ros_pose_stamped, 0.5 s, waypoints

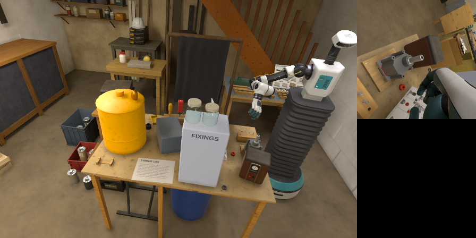R 463 -483 248, 6 -38 -92, 90 41 -12, 12, tips 17 28 106, 17 67 107, 6 44 74, -10 40 65, -21 39 59. Base. Camera 1770 -634 1038, -78 -24 -57, -32 94 5
pose: {position: {x: 0.4630, y: -0.4825, z: 0.2478}, orientation: {x: 0.521, y: 0.830, z: -0.151, w: 0.128}}
gripper: {position: 0.0123}
thumb: {thumb_x: 0.0171, thumb_y: 0.0277, thumb_z: 0.1060}
index: {index_x: 0.0174, index_y: 0.0666, index_z: 0.1071}
middle: {middle_x: 0.0060, middle_y: 0.0435, middle_z: 0.0737}
ring: {ring_x: -0.0102, ring_y: 0.0400, ring_z: 0.0654}
little: {little_x: -0.0213, little_y: 0.0395, little_z: 0.0590}
base: {forward: 0.0000, left: 0.0000, turn_left: 0.000}

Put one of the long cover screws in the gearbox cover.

pose: {position: {x: 0.4520, y: -0.4851, z: 0.1838}, orientation: {x: 0.545, y: 0.751, z: -0.256, w: 0.270}}
gripper: {position: 0.0047}
thumb: {thumb_x: 0.0180, thumb_y: 0.0342, thumb_z: 0.1036}
index: {index_x: 0.0185, index_y: 0.0592, index_z: 0.1055}
middle: {middle_x: 0.0060, middle_y: 0.0435, middle_z: 0.0722}
ring: {ring_x: -0.0100, ring_y: 0.0400, ring_z: 0.0647}
little: {little_x: -0.0213, little_y: 0.0395, little_z: 0.0587}
base: {forward: -0.0001, left: 0.0000, turn_left: 0.000}
